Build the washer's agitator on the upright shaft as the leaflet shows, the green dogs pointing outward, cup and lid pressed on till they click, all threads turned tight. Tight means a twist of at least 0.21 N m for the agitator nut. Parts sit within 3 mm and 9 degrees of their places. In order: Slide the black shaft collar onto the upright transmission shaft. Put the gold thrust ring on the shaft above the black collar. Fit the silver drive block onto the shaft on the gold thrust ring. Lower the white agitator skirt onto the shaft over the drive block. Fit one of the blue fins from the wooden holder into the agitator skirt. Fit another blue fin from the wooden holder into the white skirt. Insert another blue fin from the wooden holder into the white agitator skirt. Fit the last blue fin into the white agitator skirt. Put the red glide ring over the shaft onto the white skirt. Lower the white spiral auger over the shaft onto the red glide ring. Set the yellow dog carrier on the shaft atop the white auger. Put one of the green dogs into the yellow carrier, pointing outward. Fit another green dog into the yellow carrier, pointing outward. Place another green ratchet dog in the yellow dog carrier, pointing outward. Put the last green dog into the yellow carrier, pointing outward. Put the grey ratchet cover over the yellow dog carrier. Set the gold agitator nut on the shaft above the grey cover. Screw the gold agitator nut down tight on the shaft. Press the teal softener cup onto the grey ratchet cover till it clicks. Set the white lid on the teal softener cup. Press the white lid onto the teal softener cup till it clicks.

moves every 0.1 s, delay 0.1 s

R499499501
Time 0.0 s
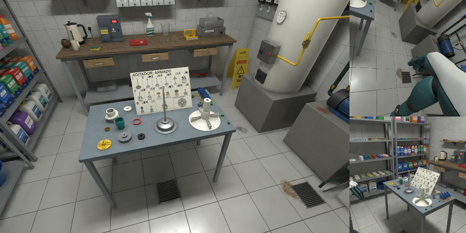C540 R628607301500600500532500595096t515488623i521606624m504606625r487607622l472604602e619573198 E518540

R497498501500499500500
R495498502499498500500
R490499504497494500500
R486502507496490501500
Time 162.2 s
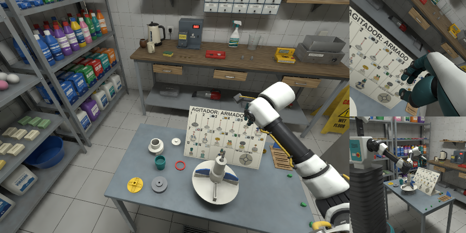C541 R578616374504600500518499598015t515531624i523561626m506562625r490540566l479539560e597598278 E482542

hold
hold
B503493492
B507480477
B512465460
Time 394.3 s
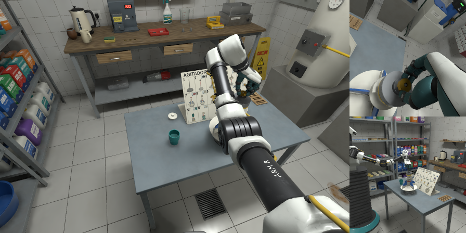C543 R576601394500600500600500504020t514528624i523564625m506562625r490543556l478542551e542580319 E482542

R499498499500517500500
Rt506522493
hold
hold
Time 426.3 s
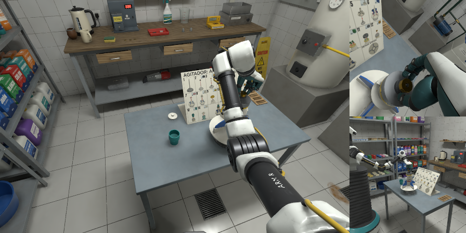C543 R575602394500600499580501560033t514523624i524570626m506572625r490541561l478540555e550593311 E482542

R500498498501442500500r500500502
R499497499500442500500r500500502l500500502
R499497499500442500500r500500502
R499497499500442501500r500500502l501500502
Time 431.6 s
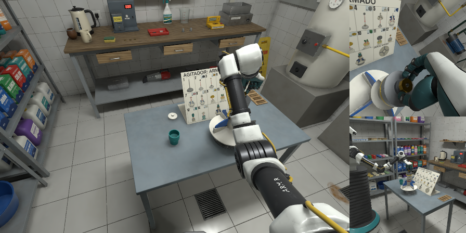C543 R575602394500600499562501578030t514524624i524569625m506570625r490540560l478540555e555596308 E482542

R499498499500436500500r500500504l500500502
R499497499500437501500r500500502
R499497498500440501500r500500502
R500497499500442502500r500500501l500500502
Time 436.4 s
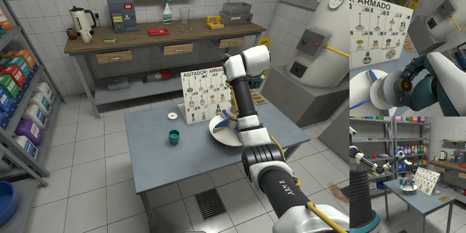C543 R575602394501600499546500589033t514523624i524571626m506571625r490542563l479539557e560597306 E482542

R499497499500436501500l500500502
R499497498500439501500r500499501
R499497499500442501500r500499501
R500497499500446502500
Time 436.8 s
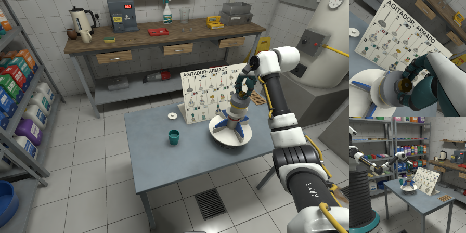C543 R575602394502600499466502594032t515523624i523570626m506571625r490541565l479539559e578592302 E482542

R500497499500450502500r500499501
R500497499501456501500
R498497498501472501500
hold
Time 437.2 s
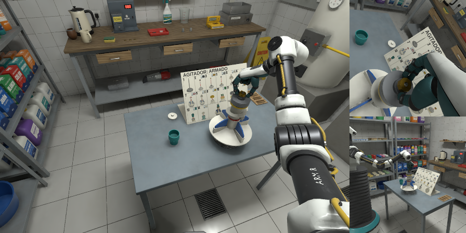C543 R575602394500600500418500557032t515523624i523570626m506571625r490540566l479539559e577580309 E482542

hold
hold
hold
hold
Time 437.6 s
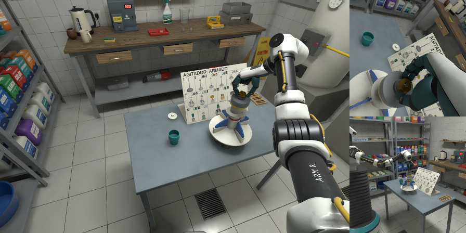C543 R575602394500600500415500553032t515523624i523570626m506571625r490540566l479539559e575577311 E482542

R500498499500502499500t500507500i500494500m500493500
R500497499500507499500t500511500m500489500
R500498498500519500500i500493500m500495500
R500498498500531500500t500502499i500497499
R499499497500542500500t502513496i499491497m500494497r500500499l500501499
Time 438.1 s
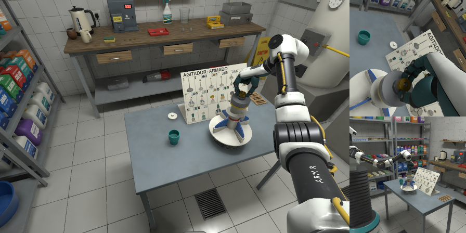C543 R575602394501600500421501561023t514527625i524566626m506565626r490540566l479539559e577579309 E482542

R498498498500548500500t505525491i498485495m499488494r500500497l501500498
R497498498500551500500t506533486i497481493m499484492l501500497
R497497498500551500500m499485493r500500497l501500497
R497497499501551500500t507532487i497481494r500500497
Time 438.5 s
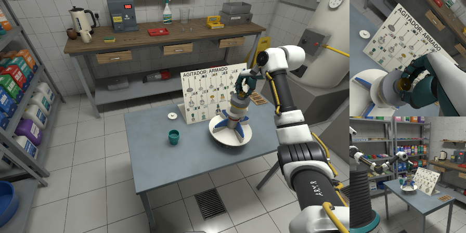C543 R575602394501600499468501595019t513530624i524565626m506563624r490540564l479539557e579590302 E482542

R496497499501552500500r500500497l500500498
R496497499500552500500t509532487r500500497l500500498
R496497500499551500500
R496497500499544500500t512533486i496483493m499485494r500501497l500501498
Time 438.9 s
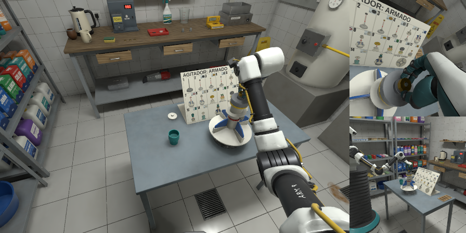C543 R575602394500600500533500594018t510530624i525563626m506563625r490540560l479539554e567597304 E482542

R496497500500538499500
R497497500500533499500
R497497500500532500500t514533486i496483493r499501499l500501499
R497497500499532500500
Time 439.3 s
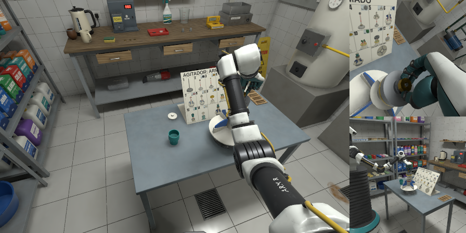C543 R575602394500600500577500564018t509530624i525563625m505563625r490541558l479540552e553595309 E482542

R497497501499532500500
R497497501499533500500t516533486i496482493r500501499l500501499
R496497501500532500500
R497497501500532500500
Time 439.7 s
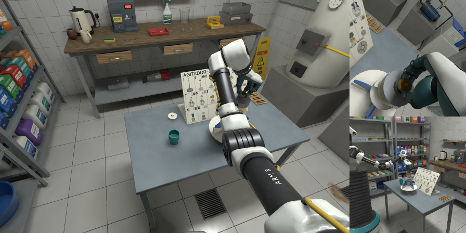C543 R575602394500600499596500528018t509530624i525563625m505563625r490542557l478541552e545588315 E482542

R497497501500530500500t518533485r500501499
R497497501500521500500
hold
hold
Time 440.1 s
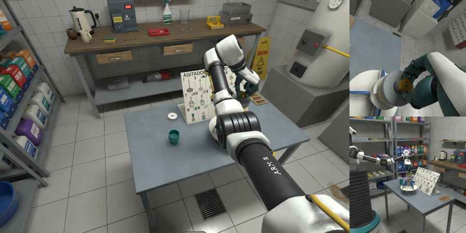C543 R575602394500600500600500491018t509530624i524563625m505564625r490543556l478542551e541577320 E482542

Rt519533485i496481493m501484492
hold
Rt511518495i498490497m500491497
Rt499500500i501500500m499499500
R497497501t500498500i501502500m499502500
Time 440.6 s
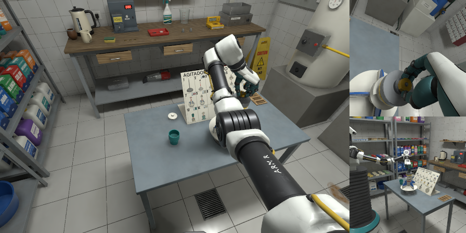C543 R575602394501600500599499489019t509530624i524564626m506564625r490543556l478542551e540577321 E482542

Rt501496500i500504500m499504500
Rt504493500i500507500m499506500r500499502l500499501
Rt506494500m500505499r500498506l501497503
Rt505497501i499502500m501504499r500498506l500499504
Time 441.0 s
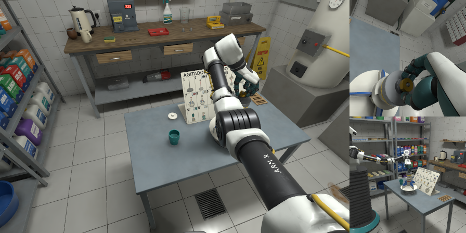C544 R575602395500600500599500489028t509525624i524568626m505570626r490542556l478542551e540576320 E482542

Rm502500500r500498504l500499503
Rt502501500m501498500r500500504l500501504
Rt501501500l501499504
Rr500501503l501499504
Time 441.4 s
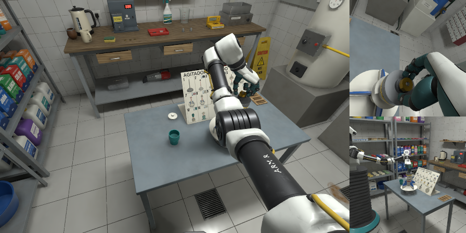C543 R575602395500600500599500489033t514522624i524570626m506572625r490540563l478540556e540576320 E482542

Rr500500502
hold
R500497498500498500500
R500498498500489500500
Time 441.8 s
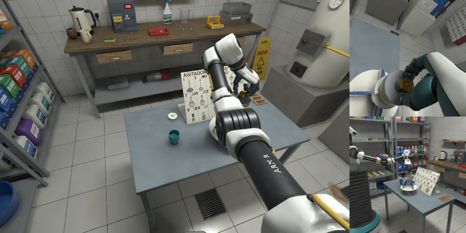C543 R575602394500600499599500489032t515523624i523570626m506571625r490540566l479539559e540576320 E482542

R501498498500477500500
R501499498500466501500
R501498498500459501500
R500498498501456500500
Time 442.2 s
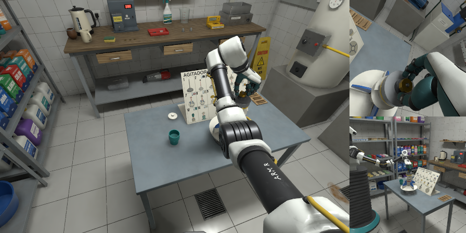C544 R575602394499600499598501521032t515523624i523570626m506571625r490540566l479539560e544584317 E482542

R499498498501458500500
R498498498501471500500
R499497499500487500500
hold
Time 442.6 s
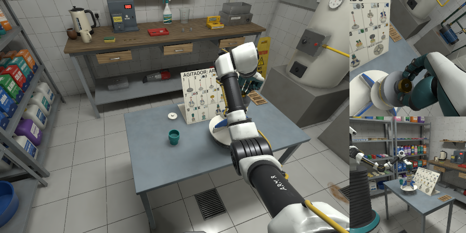C543 R575602394500600500578501563032t515523624i523570626m506571625r490540566l479539560e552594310 E482542

hold
hold
hold
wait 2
R500498499
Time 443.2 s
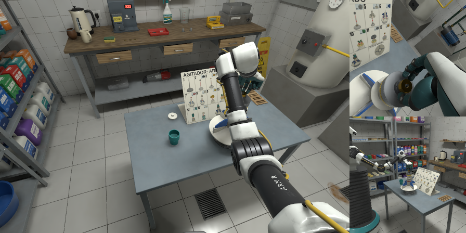C543 R575602394500600499577501563032t515523624i523570626m506571625r490540566l479539560e553594310 E482542

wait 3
Rt500506500i500494500m500494500
Rt500511500m500489500
Rt500508500i500493499
Rt500499500i500494500m500498500
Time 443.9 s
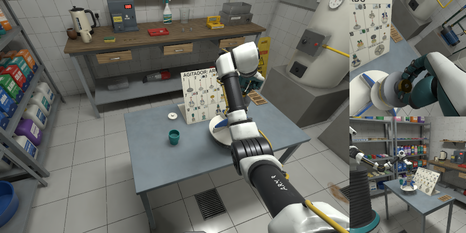C543 R575602395500600499577501563024t515526625i524565626m506564626r490540566l479539560e553594310 E482542

Rt501514496i499494498m500494497r500500499l500500499
Rt503527490i498490496m500489494r500500497l500500497
Rt504537484i498486494m499485492l501500497
Rt504535486r500500497
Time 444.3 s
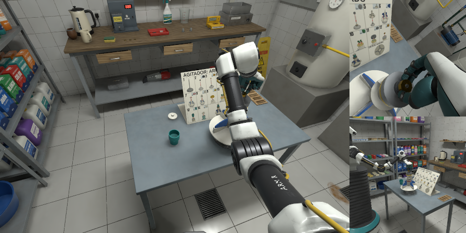C543 R575602395500600499577501563020t515527624i523562625m506564625r490540564l479539558e553594310 E482542

R500498498500502500500t503534486i498485495m499484493r500500497l501501497
R500498497501511499500
R499498496501521499500r500500497l500500498
R499498496501527499500r500500497l500500498
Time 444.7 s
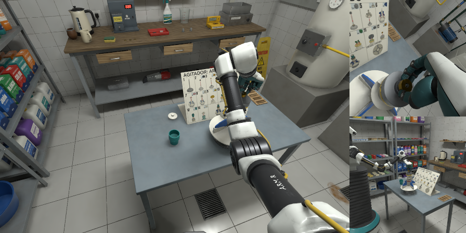C543 R575602394500600500582500557019t514529624i524561625m506564625r490540561l479540554e552594310 E482542

R499498496500529500500
R500498496499530500500m499481491r500501498l500501498
R500498496499530500500t509532487i497487495m499480491
R500497496499531500500
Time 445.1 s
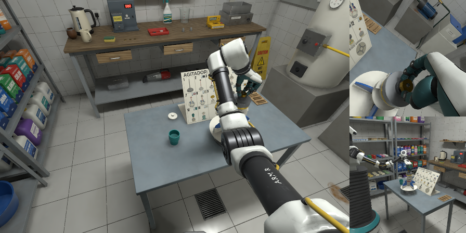C544 R575602394500600501597500524018t508530623i524559625m506567626r490541558l479540552e546589314 E482542

R500497495499531500500t513532487m499478490r499501499l500501499
R500498495499531500500
R500498495500529500500
R499497495500520500500t515533487r500501499l500501500
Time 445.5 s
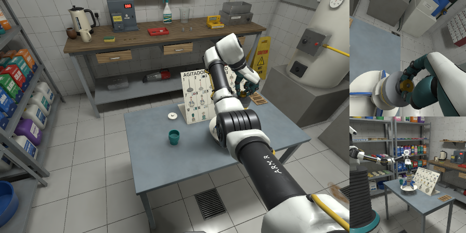C544 R575602394500600500599500486018t508530623i524559624m509567626r490542557l478541551e541577319 E482542

hold
Rt517533486m496477489r500501499
R498498494499502500500
hold
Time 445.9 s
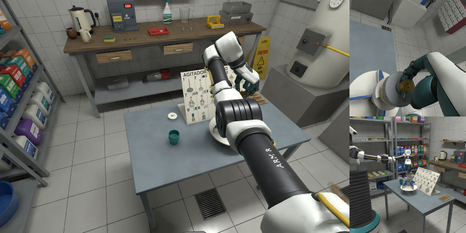C544 R575602394500600500597500474018t509529624i524558624m510567626r490543556l478542551e539569321 E482542

Rt518533486
hold
Rt509518495i498495498m497488495
Rt498500500i500499500m500499500
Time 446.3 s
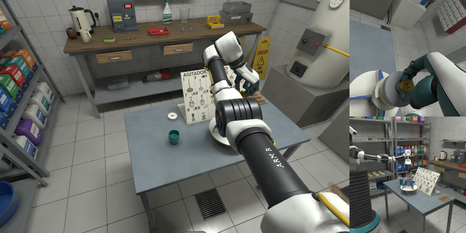C544 R575602394500600500597500474019t511529624i524559625m510567626r490543556l478542551e539569322 E482542

R498498495t498498500i500502500m500502500
Rt499496500i500503500m501503500
Rt501494499i500508499m499506499r500499502l500499501
Rt504495500i500509500m498505499r500497503l501498505
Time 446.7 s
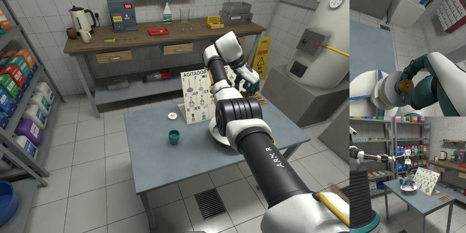C544 R575602394500600500596500473026t509526624i525563625m510570626r490543556l478542551e539568322 E482542

Rt504498500i499508500m497500499r500498506l500499503
Rt504500501i499503501m498497500r500499504l501499505
Rl501499504
Ri499498500m499499500r500500502
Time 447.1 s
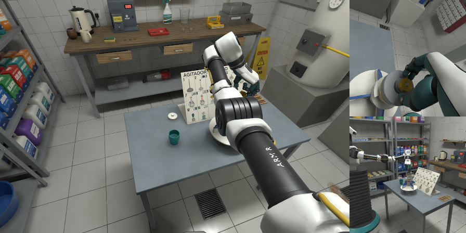C543 R575602394500600499596500473034t514522624i524572625m507571625r490540562l478540556e539568322 E482542

Rt501501500r500500502l500499502
Rr500500502
Rr500500502l500500501
R500495498t500494500i500506500m500506500r500500502
R500483498t500482500i500518500m500518500
R498469498500499500500t500479500i500521500m500520500r500500501
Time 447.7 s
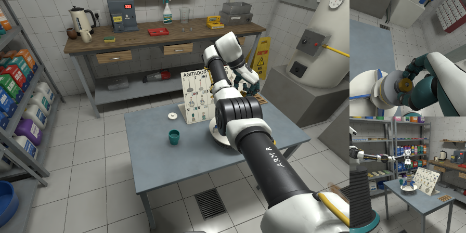C543 R575602394500600499596500473035t515522625i523571625m506572625r490540565l478539559e539568322 E482542

R490464500499493500500
R481469501498485499500
R468484502497476499500
R460499502496470500500
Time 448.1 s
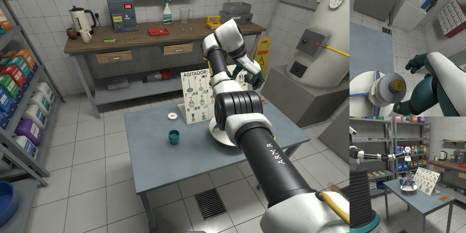C543 R572591395500600498598499481075t515502625i523592625m506592625r490540566l478539559e537564323 E482542

R455513501495466501500
R457520499495465502500
R459528497496465503500
R460532496497465503500
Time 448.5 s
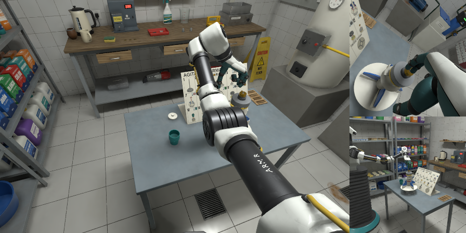C544 R557594396501600493597500522076t515501625i523592625m506592625r490540566l478539559e531576319 E482542

R461536494498465503500
R462538493498465504500
R462540492499465504500
R463540491500465504500
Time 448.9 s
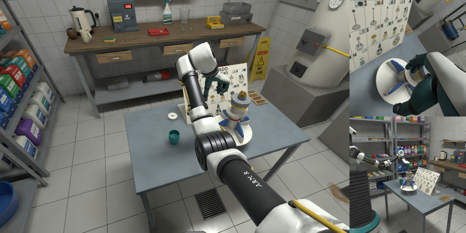C543 R542608395501599490577506564076t515501625i523592625m506592625r490540566l478539559e527592311 E482542

R462541490501465503500
R463541490501465503500
R462541490502466503500
R463542489503466503500
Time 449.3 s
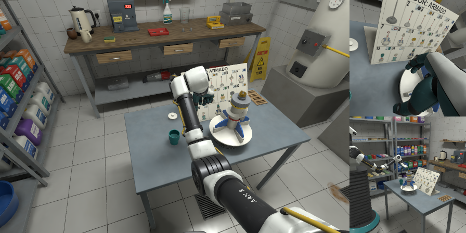C543 R528624392502600490539508592076t515501625i523592625m506592625r490540566l478539559e525605301 E482542

R462543487504465503500
R463541487505466503500
R466538488505469503500
R471532489505474503500
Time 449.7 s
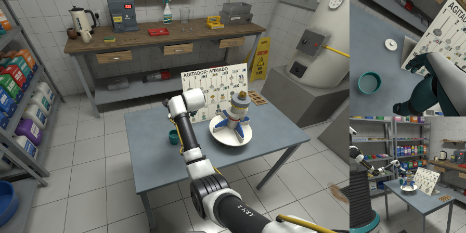C543 R514641388502600496495505600076t515501625i523592625m506592625r490540566l478539559e525614290 E482542

R482520493503484502500
R492507496502493501500
hold
hold
